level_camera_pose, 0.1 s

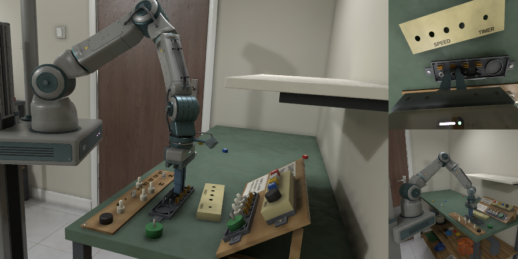R -23 337 809, 0 100 0, -30 0 -95, 11. Base. Camera 1164, 1 20 98, 100 -6 0
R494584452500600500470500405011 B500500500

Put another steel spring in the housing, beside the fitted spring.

R494585452500600500470500405007
